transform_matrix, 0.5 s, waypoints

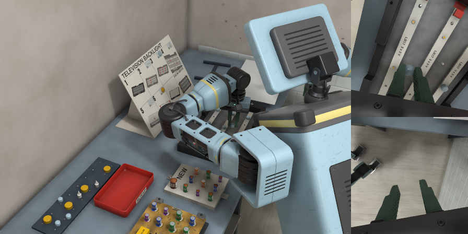R 439 -261 143, 1 -1 -100, 85 -52 1, 36. L 475 64 79, 0 0 -100, 62 78 0, 16. Base. Camera -577 804 1025, 74 -34 -59, -42 -91 1
right matrix: 0.522 0.853 0.008 0.439 0.853 -0.522 -0.006 -0.261 0.000 0.010 -1.000 0.143; gripper: 0.036
left matrix: -0.782 0.624 -0.001 0.475 0.624 0.782 -0.001 0.064 0.000 -0.001 -1.000 0.079; gripper: 0.016
base: 0.000 0.000 0.000

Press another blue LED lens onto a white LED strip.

right matrix: 0.522 0.853 0.009 0.439 0.853 -0.522 -0.005 -0.261 0.001 0.010 -1.000 0.143
left matrix: -0.781 0.624 0.003 0.477 0.624 0.781 -0.005 0.020 -0.006 -0.002 -1.000 0.060; gripper: 0.000
